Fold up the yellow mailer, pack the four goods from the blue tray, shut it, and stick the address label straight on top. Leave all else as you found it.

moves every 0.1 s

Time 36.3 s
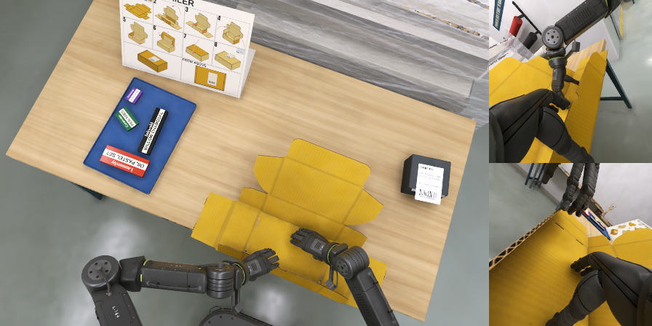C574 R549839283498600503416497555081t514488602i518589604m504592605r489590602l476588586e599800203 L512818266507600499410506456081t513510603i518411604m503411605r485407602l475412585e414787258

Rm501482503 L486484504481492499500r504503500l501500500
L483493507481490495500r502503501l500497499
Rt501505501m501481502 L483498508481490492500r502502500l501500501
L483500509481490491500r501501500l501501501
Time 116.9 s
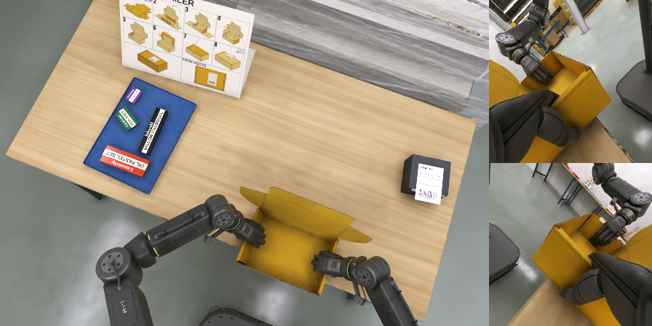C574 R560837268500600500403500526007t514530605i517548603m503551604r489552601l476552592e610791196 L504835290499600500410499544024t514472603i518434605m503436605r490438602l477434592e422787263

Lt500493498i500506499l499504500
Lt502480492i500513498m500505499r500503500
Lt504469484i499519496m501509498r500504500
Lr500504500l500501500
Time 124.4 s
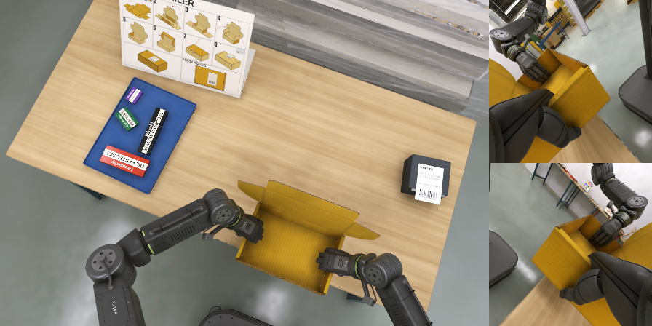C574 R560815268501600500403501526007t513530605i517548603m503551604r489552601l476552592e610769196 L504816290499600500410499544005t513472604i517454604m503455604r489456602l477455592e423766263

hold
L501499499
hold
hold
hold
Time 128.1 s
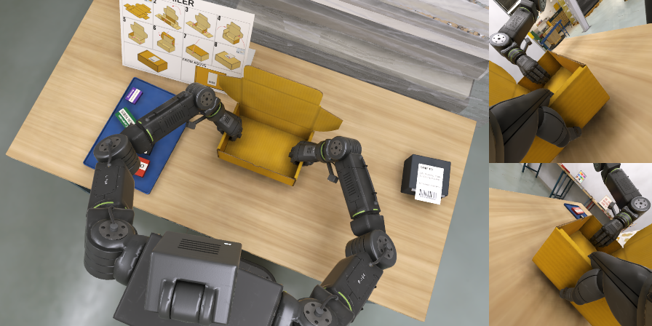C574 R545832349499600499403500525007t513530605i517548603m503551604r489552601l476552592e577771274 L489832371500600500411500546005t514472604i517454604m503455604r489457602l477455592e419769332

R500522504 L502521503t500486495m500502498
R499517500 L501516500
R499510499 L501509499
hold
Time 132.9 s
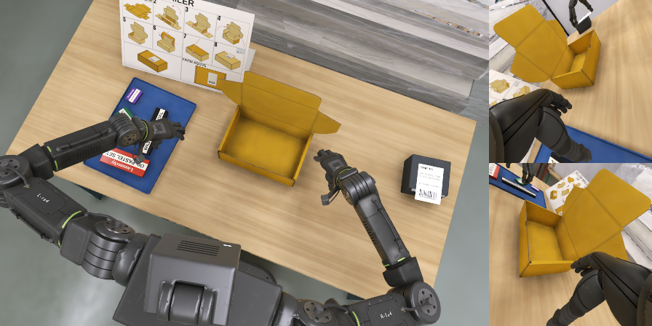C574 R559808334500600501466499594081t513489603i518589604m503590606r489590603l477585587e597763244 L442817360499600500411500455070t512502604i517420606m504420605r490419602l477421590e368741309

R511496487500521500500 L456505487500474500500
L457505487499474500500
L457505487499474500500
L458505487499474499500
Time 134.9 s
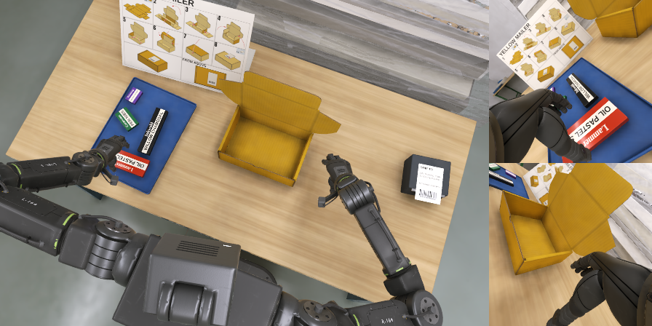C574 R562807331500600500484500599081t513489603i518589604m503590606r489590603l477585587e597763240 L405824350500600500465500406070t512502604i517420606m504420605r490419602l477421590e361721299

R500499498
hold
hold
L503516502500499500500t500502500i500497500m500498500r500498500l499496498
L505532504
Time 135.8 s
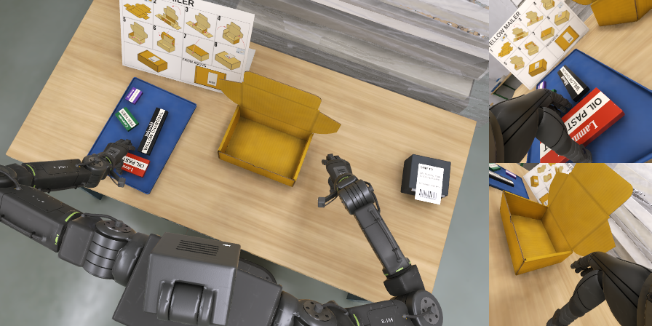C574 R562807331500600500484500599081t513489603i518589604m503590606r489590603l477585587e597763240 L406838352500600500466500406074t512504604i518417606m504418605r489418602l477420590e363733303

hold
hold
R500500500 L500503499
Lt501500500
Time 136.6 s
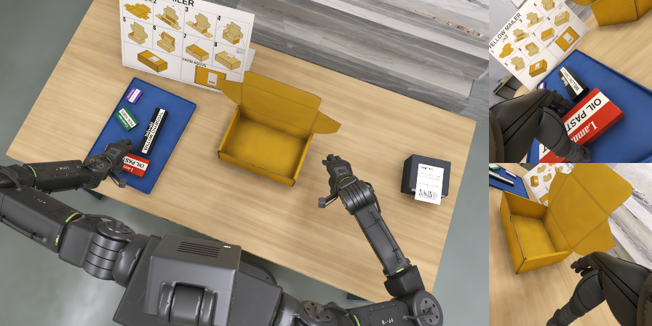C574 R562807331500600500484500599081t513489603i518589604m503590606r489590603l477585587e597763240 L407838352500600501466501406070t512502604i517420606m503419605r490423602l478429593e364734303

Lt500493501i500504500r500505500l499501499
Li500504500m501502501r500505500l499499499
Li500504500r500505500l499498498
Lt500495500i500504500r500505500
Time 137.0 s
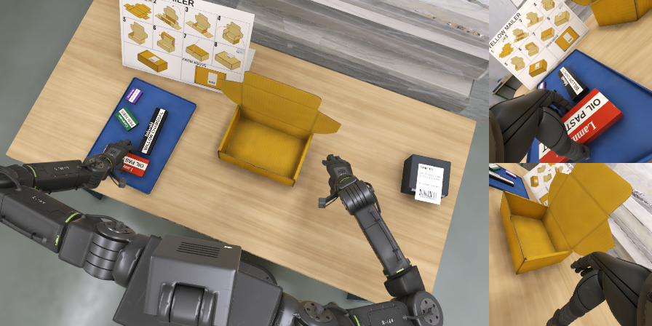C574 R562807331500600501484499599081t513489603i518589604m503590606r489590603l477585587e597763240 L407838352500600501466501406066t512500605i517424605m503419605r490430602l477431593e364734303

Li500505500r500505500
Lt500498500i500505500m500501500r500500501l500502499
Lt500501500i500505500r500499500l500505500
Li500505500l500506500
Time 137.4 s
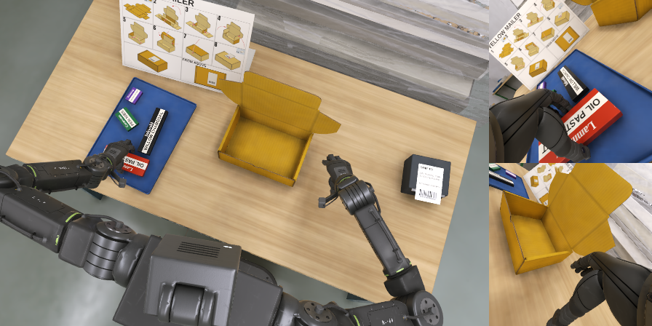C574 R562807331500600500484500599081t513489603i518589604m503590606r489590603l477585587e597763240 L407838352500600501466501406065t512500604i517426605m503420605r489430602l477434592e364734303

Li500506500l500506500
Ll500506500
Lt500499500l500506500
Li500506500l500501500
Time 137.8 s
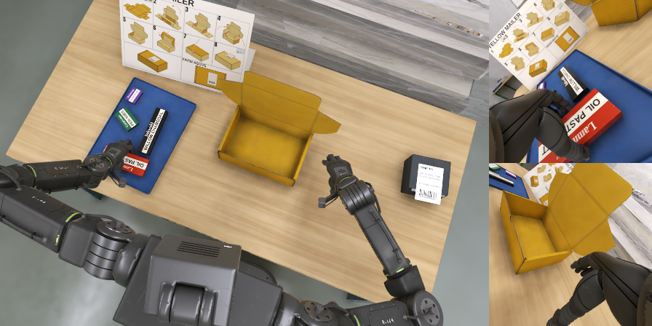C574 R562807331500600500484500599081t513489603i518589604m503590606r489590603l477585587e597763240 L407838352500600501466501406064t512500604i517428605m503420605r489430602l476439592e364734303

hold
Li500506500
hold
hold
Li500506500
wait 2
Lt500497501i500501501m500501501l501492500
Lt501491501i500504501m500503501r500501500l501491500
Lt501489500i500505500
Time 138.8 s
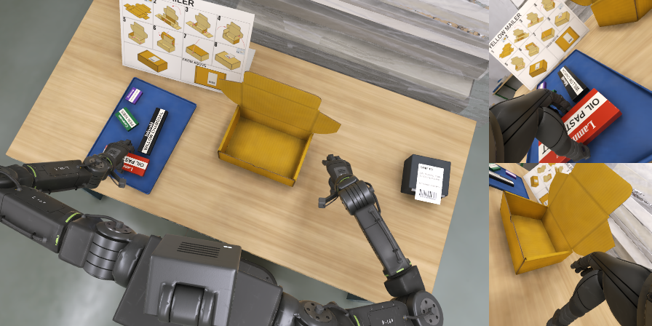C574 R562807331500600501484499599081t513489603i518589604m503590606r489590603l477585587e597763240 L407838352500600501466501406061t512498605i517429606m503420605r489430602l477431592e364734303

L503493499t501489500i500506500m500504500l500497500
L511476502t500489500i500507499
L526463506t500488500i500508499m500505500r500502500l500501500
L544462509t500487500i500509499l500501500
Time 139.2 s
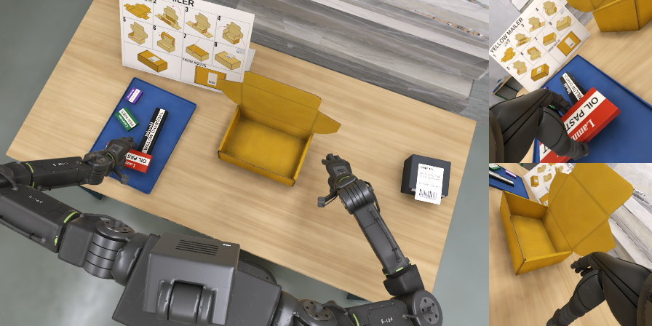C574 R561807331500600500484500599081t513489603i518589604m503590606r489590603l477585587e597763240 L411831353500600500466500406056t513496605i517429605m503425605r489430602l477430592e363731303

L557468511t500485499i500510499m500503500r500503500
L565475513t500484499i500511499m500503500l500501500
L567478515
L568479515
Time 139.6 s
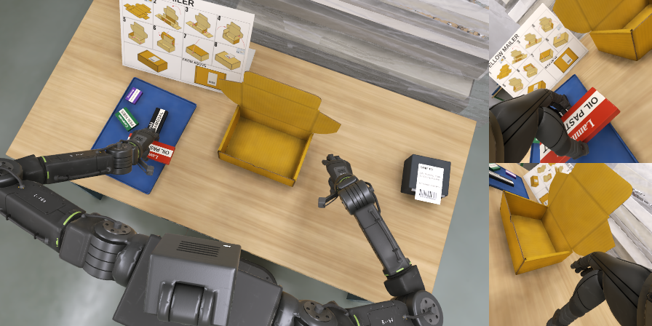C574 R562807331500600500484500599081t513489603i518589604m503590606r489590603l477585587e597763240 L431823358500600500466500406054t512495605i517429605m503428605r489429602l477431592e366736307

L569479515500501500500e527535530
L568479514
L569479514
L569481513
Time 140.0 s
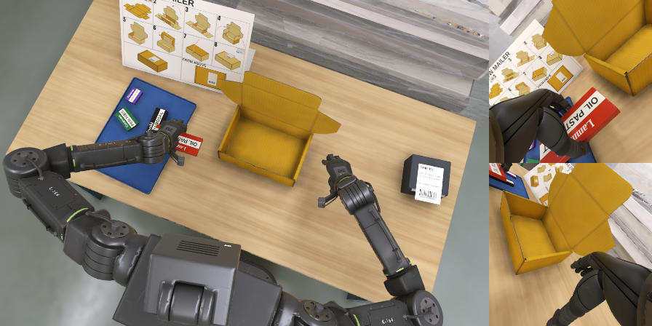C574 R562807331500600500484500599081t513489603i518589604m503590606r489590603l477585587e597763240 L453817363500600499465499406054t512495605i517429605m503428605r489429602l477431592e375748316

L570483512
L570485509
L571487505e558526531
L572490501
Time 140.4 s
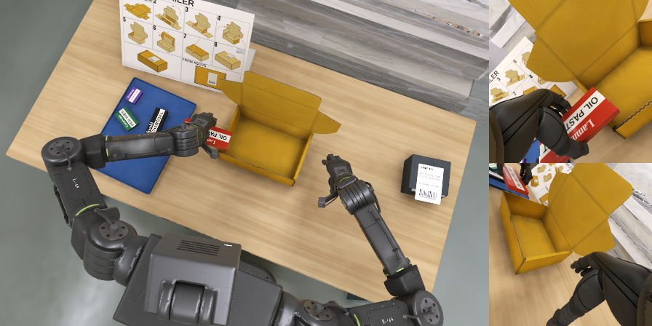C574 R562807331500600500484500599081t513489603i518589604m503590606r489590603l477585587e597763240 L476812366500600499465499406054t512495605i517429605m503428605r489429602l477431592e391758327

L572492498501501499500
L572494496
L572497494e568510519
L572500493500501500500e570497521
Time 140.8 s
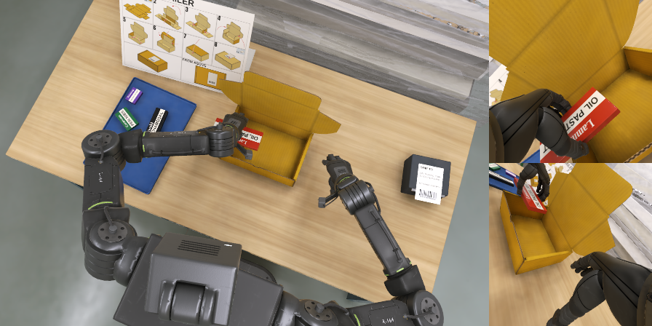C574 R562807331500600500484500599081t513489603i518589604m503590606r489590603l477585587e597763240 L499811365500600500465500406054t512495605i517429605m503428605r489429602l477431592e412764334

L562512494e563493517
L546531496e549502506
L527550498e533514494
L511562498e521522487
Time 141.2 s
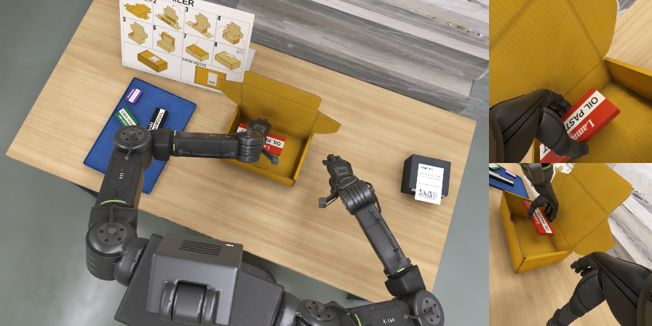C574 R562807331500600500484500599081t513489603i518589604m503590606r489590603l477585587e597763239 L514821364499600499464499407054t512495605i517429605m503428605r489429602l477431592e430765337

L502561499e513525483
L498552499e509524483
L498536499
L497521499
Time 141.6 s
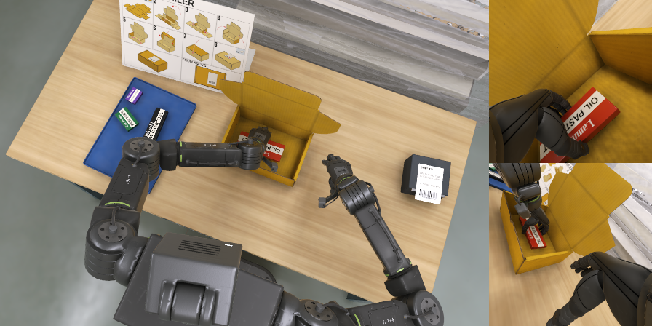C574 R562807331500600500484500599081t513489603i518589604m503590606r489590603l477585587e597763239 L515837364499600499464499407054t512495605i517429605m503428605r489429602l477431592e434772332

hold
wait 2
L498502499500500500500
hold
hold
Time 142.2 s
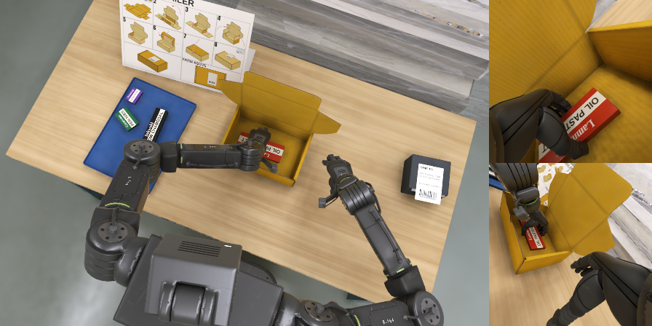C574 R562807331500600500484500599081t513489603i518589604m503590606r489590603l477585587e597763239 L515838364500600500464500407054t512495605i517429605m503428605r489429602l477431592e434773331

L499499500
hold
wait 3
L498500499t501490500i500508500r500502500
L498501499t500498500i500502500r500501500
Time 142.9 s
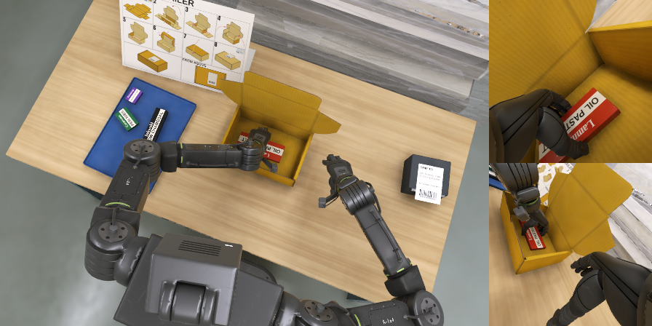C574 R562807331500600500484500599081t513489603i518589604m503590606r489590603l477585587e597763239 L515838364500600500464500407054t513495605i517429605m503428605r489429602l477431592e434773331

L497502499t500501500i500499500m500499500r500499500l500499500
Lt500501500i500499500m500498500r500498500l500498500
L498502499t500501500i500498500m500497500r500497500l500497500
Lt500502500i500497500m500497500r500497500l500497500
Lt500507500i500490500m500491500r500491500l500494499
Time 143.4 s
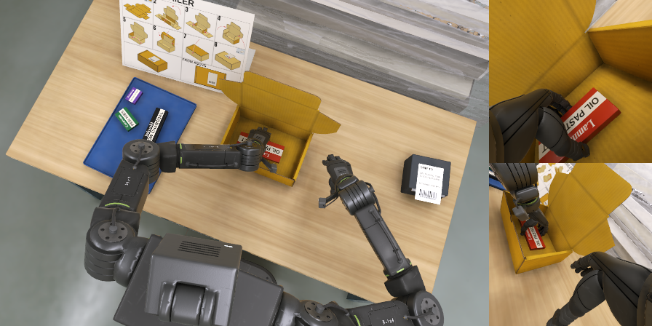C574 R562807331500600500484500599081t513489603i518589604m503590606r489590603l477585587e597763239 L515838364500600500464500407058t513497605i517427605m503426605r489427602l477428592e434773331

Lt500510500i500488500m500488501r500490500l500491498
Lt500509499i500487499m500488500
Lt500503499i500494499m500490500l500495498
Lt500499500i500501500m500492500l500497499
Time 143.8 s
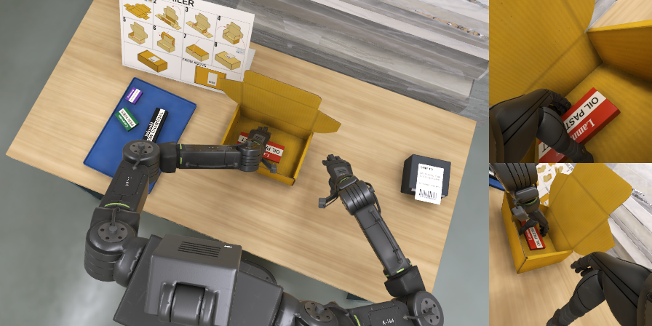C574 R562807331500600501484499599081t513489603i518589604m503590606r489590603l477585587e597763240 L515838364500600501464501407079t513507604i517414605m503417605r489417602l477419589e434773331

Lt500497501m500497501
L499495500t500494502i500505502m500502501
L499474500t500489502i500506501m500505500
L499451500t500485502i500508501m500507500
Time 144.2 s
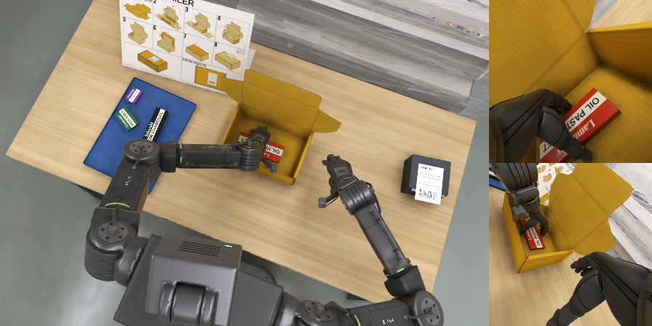C574 R562807331500600500484500599081t513489603i518589604m503590606r489590603l477585587e597763240 L515836364500600500464500407070t512501606i517419606m503418605r489417602l477417589e433772331

L498433500t500487501i500507501e489475518
L491431501500503500500t500508498i500495499m500498500e483471519
L475443505499509500500m500496500
L458461511499516501500
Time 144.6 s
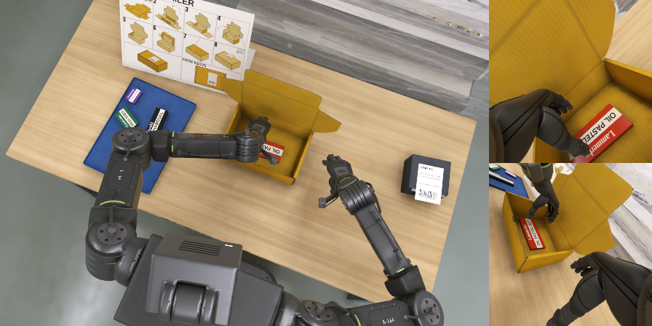C574 R562807331500600501484499599081t513489603i518589604m503590606r489590603l477585587e597763239 L513816365500600500461500408067t513499606i517420606m503419605r489417602l477417589e427764337

L444479516499521501500
L436491518500524500500
L434498518500525500500
L435501517500525500500e440470487
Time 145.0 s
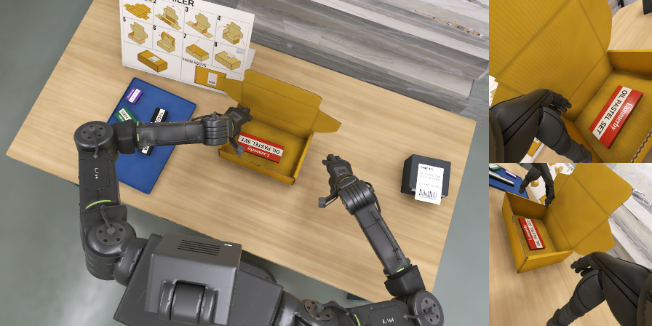C574 R562807331500600500484500599081t513489603i518589604m503590606r489590603l477585587e597763239 L494811370500600500440500420074t512504604i517417605m503417605r489417602l477417589e407757336

L438502515500525500500
L442503512500525500500
L445505509499525500500
L448506507500525500500
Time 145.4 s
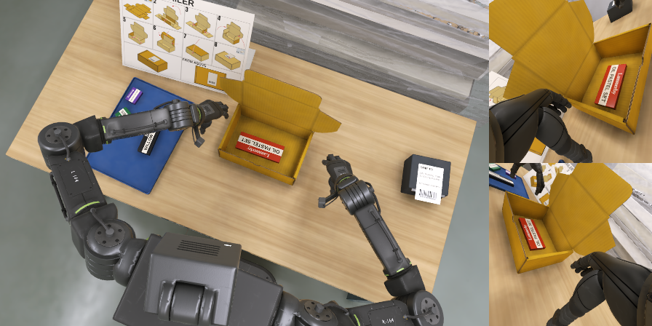C574 R562807331500600500484500599081t513489603i518589604m503590606r489590603l477585587e597763239 L475813374499600500420499440074t512504604i517417605m503417605r489417602l477417589e391747331

L450506505500525500500
L453507504500526500500
L454507502500526500500
L456508501500526499500
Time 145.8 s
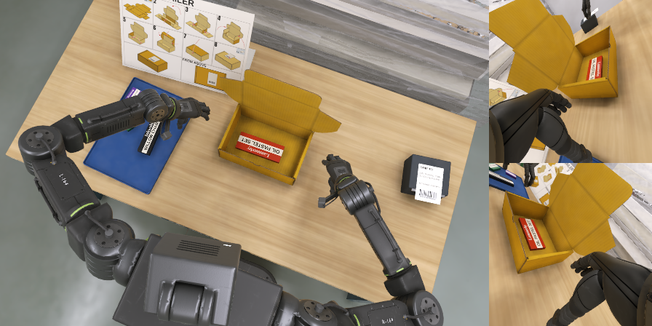C574 R562807331500600500484500599081t513489603i518589604m503590606r489590603l477585587e597763239 L459815376499600500407499465074t512504604i517417605m503417605r489417602l477417589e384743327

L457508499500526499500
L458508499500526499500
L458508498500526499500
L458508499500526500500
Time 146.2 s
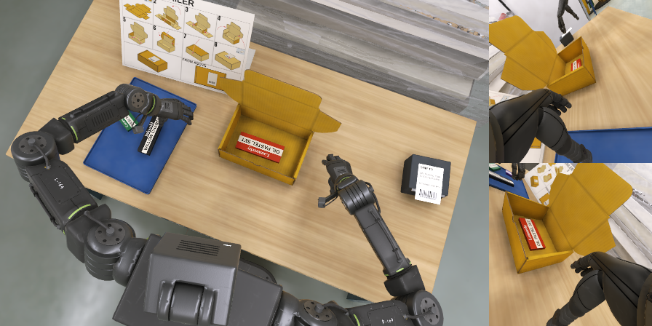C574 R562807331500600500484500599081t513489603i518589604m503590606r489590603l477585587e597763239 L446818376500600500400500492074t512504604i517417605m503417605r489417602l477417589e381744324

L458508499500526500500
L458509499500525500500
L460515498500524500500
L465517498500521500500
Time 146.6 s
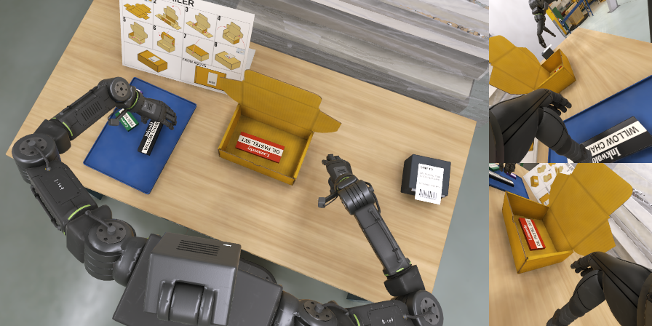C574 R562807331500600500484500599081t513489603i518589604m503590606r489590603l477585587e597763239 L432821376500600500402500520074t512504604i517417605m503417605r489417602l477417589e381746324

L477514498500515500500
L488507499
hold
L499500499
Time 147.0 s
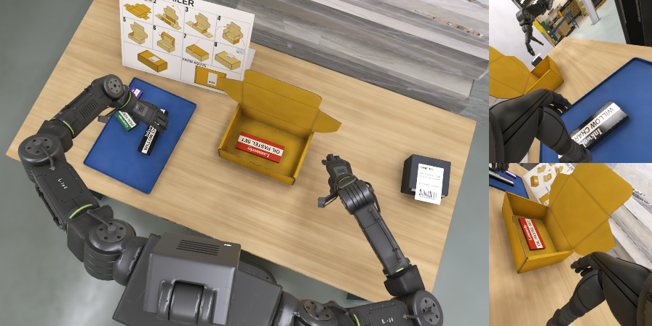C574 R562807331500600500484500599081t513489603i518589604m503590606r489590603l477585587e597763239 L426825376500600500405500532074t512504604i517417605m503417605r489417602l477417589e383748325

hold
Lt500499500i500501500m500501500r500501500l500501500
Lt500495500i500505500m500505500r500504500l500504502
Ll500502501
Lt500495500i500505500m500505500r500505500l500504502
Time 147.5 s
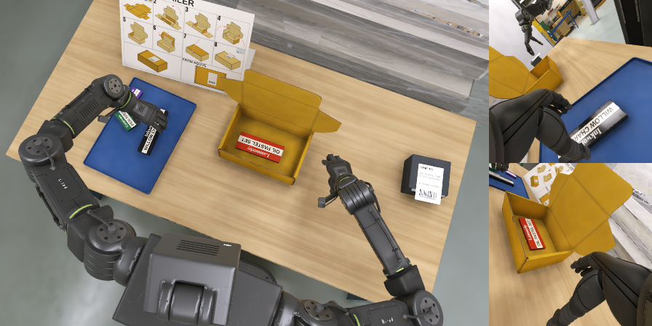C574 R562807331500600500484500599081t513489603i518589604m503590606r489590603l477585587e597763239 L426825376500600500405500532065t513500605i517422605m503422605r489420602l477420590e383748325

Lt500499500i500501500m500501500r500505500
Lt500494500i500503500m500502500l500503501
Lt500498500m500502500
Lt500495500i500503500
Lt500501500i500501500
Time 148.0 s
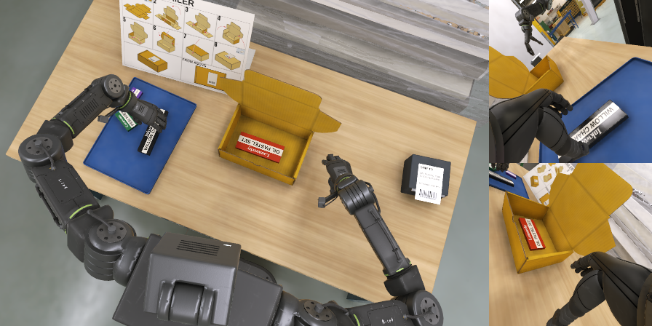C574 R562807331500600500484500599081t513489603i518589604m503590606r489590603l477585587e597763239 L426825376500600500405500532057t513495605i517426605m503425605r489425602l477424591e383748325

L499511498t500501500
L499526497e511511505
L499537497l500501500
L499538498
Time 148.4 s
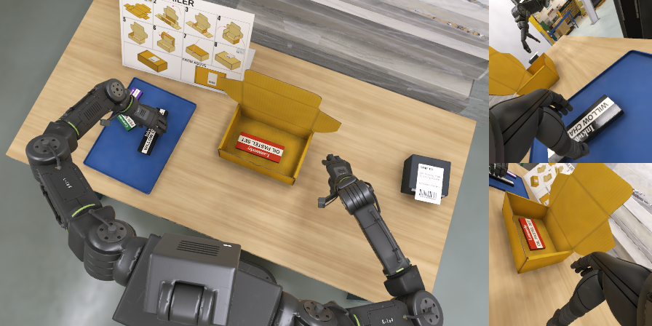C574 R562807331500600500484500599081t513489603i518589604m503590606r489590603l477585587e597763239 L426833376500600500405500532058t513496605i517426605m503425605r489425602l477424591e385751326

L499528498l500499500
L500516498l500499500
hold
hold
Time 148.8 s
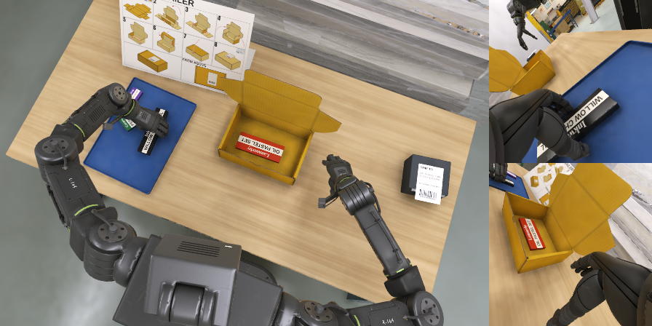C574 R562807331500600501484499599081t513489603i518589604m503590606r489590603l477585587e597763239 L426837376500600500405500532059t512497605i517426605m503426605r489425602l477423591e389754326

Lt500499500i501499500
hold
Lt500496500i501504500m500504501r500504500l500506501
Lt500495500i500505500m500505501r500505500l500507501
Lr500505500
Lt500494500i500506500m500505500r500505500l500504500
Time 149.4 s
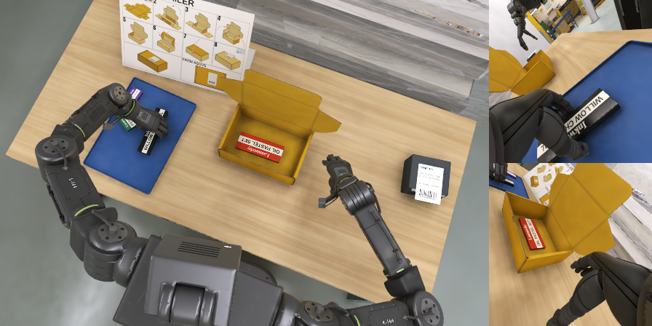C574 R562807331500600501484499599081t513489603i518589604m503590606r489590603l477585587e597763240 L426837376501600500405501532055t512495604i518429605m503427605r489429602l477430592e389754327

Li500505500r500505500l500503500
Lt500494500i500505500m500505500r500505500l500503500
L498504499m500505500r500505500l500503500
Lt500494500i500505500m500505500r500505500l500503500
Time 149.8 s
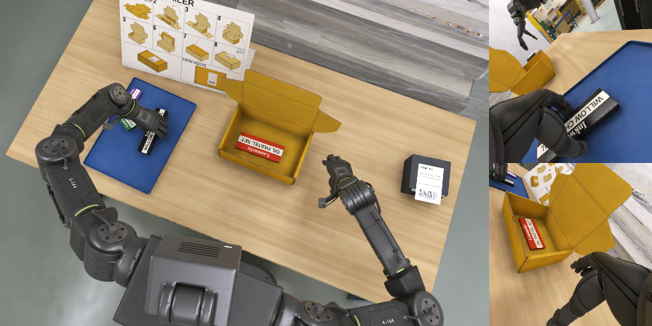C574 R562807331500600501484499599081t513489603i518589604m503590606r489590603l477585587e597763240 L426837376500600500405500532050t512493604i518430605m503431605r489435602l477434592e389754327

Lt500494500r500505500l500503500
Lt500494500i500505500m500504500r500505500l500503500
Lm500504500r500506500l500503500
Lt500499500i500501500m500504500r500500499l500503500
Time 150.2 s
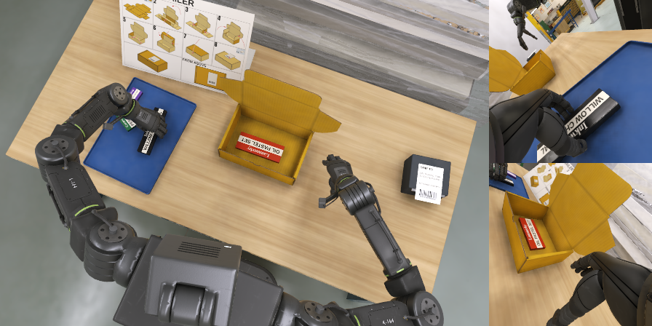C574 R562807331500600501484499599081t513489603i518589604m503590606r489590603l477585587e597763240 L426837376500600500405500532045t512491604i518431605m504436605r489440603l477438592e389754327

Lm500504500l500504500
Lm500504500r500499500l500504500
Lm500504500l500504500
Lt501493500i500503500m500500501l500497500
